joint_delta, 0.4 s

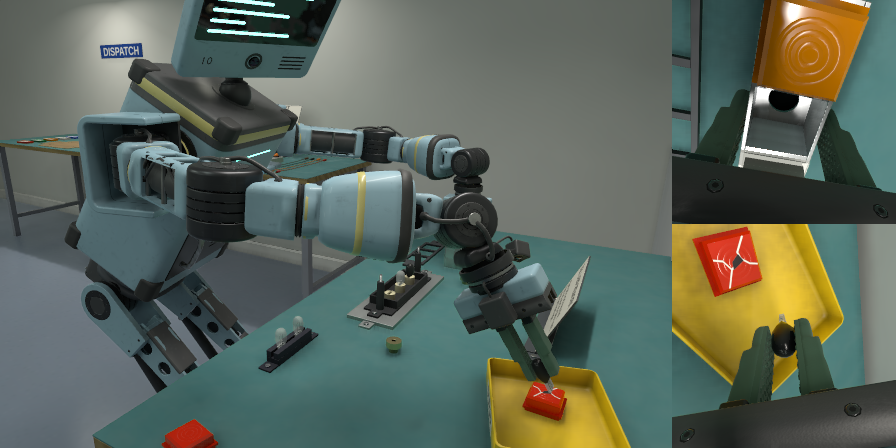R joints 121 40 -95 59 72 -59 -50, 758 -398 94, 52 -13 -84, 82 -21 54, 18. L joints 115 32 -86 68 84 -88 -68, 639 244 44, 1 0 -100, 97 -25 1, 50. Torso joints 336. Base. Camera 668 -997 442, -28 92 -28, 96 29 0

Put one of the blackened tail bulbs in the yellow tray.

R461448513409513529463494 L500500500501500500500496 B500500500
